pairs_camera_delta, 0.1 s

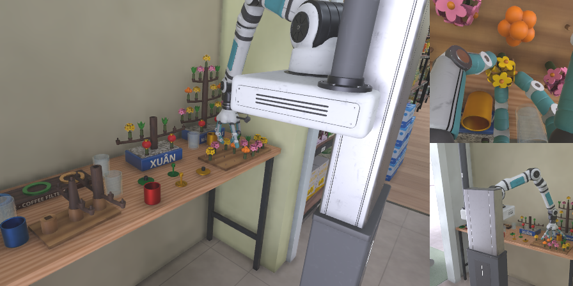R 55 -15 1319, -5 94 35, -100 -3 -5, 31, tips 0 -23 147, 112 -36 130, 14 19 147, -14 19 147, -112 -37 130. Base. Camera 500, 5 -94 -34

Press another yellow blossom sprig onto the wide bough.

position x=+0 y=-1 z=-1 grip=-18 thumb thumb_x=+0 thumb_y=+14 thumb_z=-8 index index_x=-1 index_y=+0 index_z=+1 middle middle_x=-8 middle_y=-11 middle_z=-7 ring ring_x=+7 ring_y=-10 ring_z=-6 little little_x=+2 little_y=+1 little_z=+1 | base forward=+0 left=+0 turn_left=+0.0
